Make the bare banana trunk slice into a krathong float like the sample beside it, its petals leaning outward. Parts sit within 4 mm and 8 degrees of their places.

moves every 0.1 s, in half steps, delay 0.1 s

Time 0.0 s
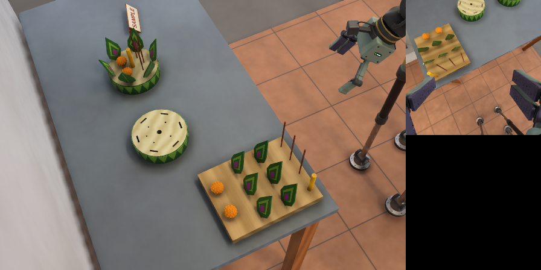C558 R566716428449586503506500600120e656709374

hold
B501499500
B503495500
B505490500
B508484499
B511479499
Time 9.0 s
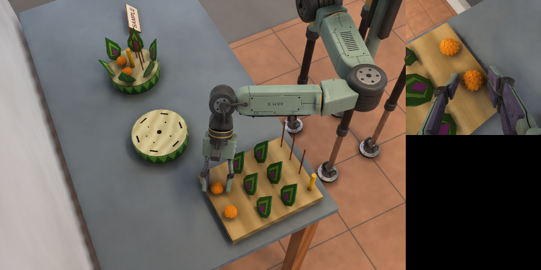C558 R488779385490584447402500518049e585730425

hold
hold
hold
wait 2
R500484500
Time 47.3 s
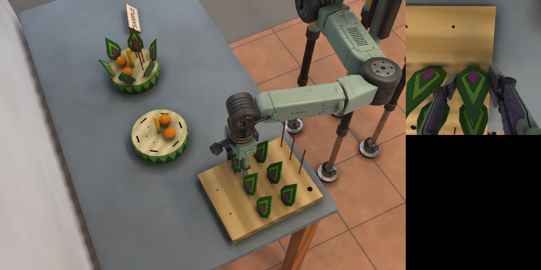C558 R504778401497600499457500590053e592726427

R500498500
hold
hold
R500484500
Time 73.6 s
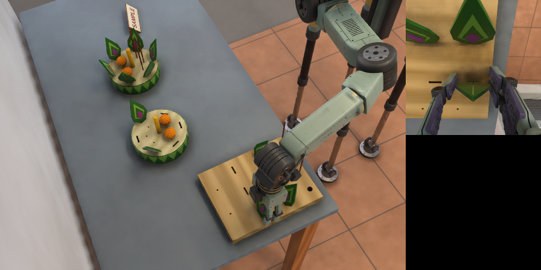C558 R520780367497600499543501410055e589714428

R500484500
R500466500
R501450502
R501444502500504500500
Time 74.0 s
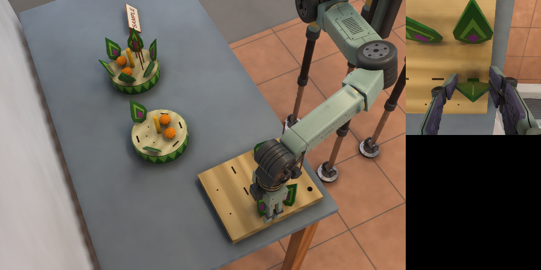C558 R520776367497600499543500410055e589713428

R500438503500516500500
R495436504499528498500
R486442508499536498500
R480452510500538500500
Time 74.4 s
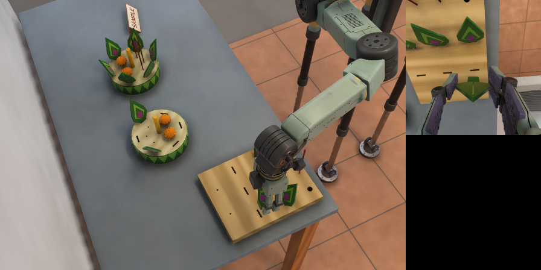C558 R520762367497600499530500404055e588707430

R475462514500538500500
R472468517500538500500
R468470520502538499500
R463472521502540499500
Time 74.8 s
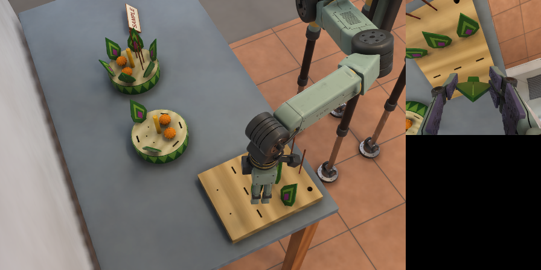C558 R514754371497600500502500400055e584704430

R462478522500540500500
R459482522500538500500
R462484522500536500500
R457484523500538500500
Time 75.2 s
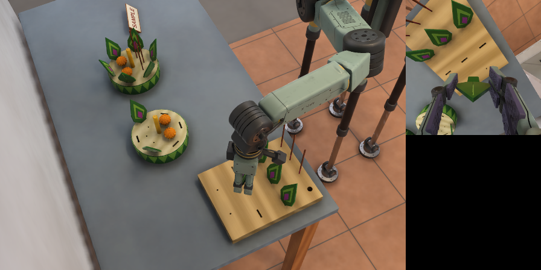C558 R506750375497600501474500404055e579703430

R457486523499538498500
R457488523499538498500
R457490523500540500500
R457490523500538500500
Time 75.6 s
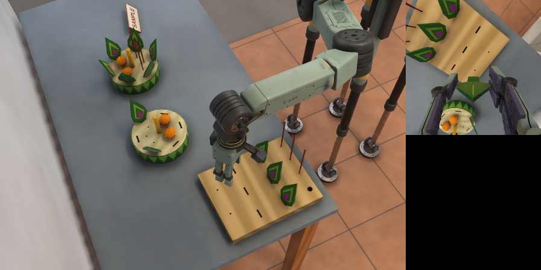C558 R497747380498600501447500415055e572702430

R454490526500538500500
R454492526500538500500
R456494524500538500500
R454494526500538500500
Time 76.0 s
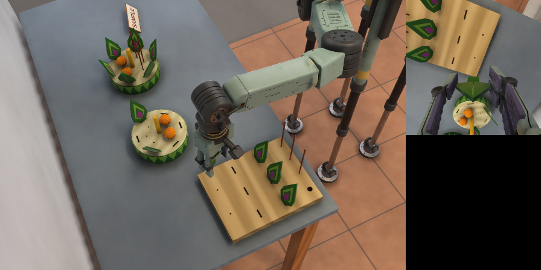C558 R488745385499600502426500433055e565702430

R454494526500538500500
R453494527498540501500
R453496524498538501500
R453496527500538500500
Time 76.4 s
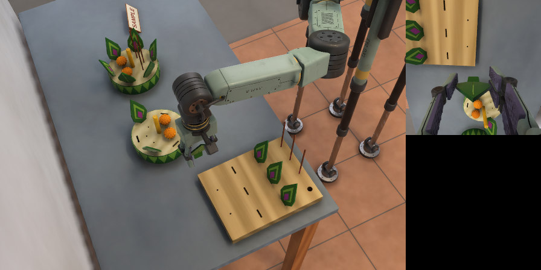C558 R478744391499600501410500457055e558703430

R453498527500538500500
R453498527500538500500
R453498527500538500500
R453498527498538501500
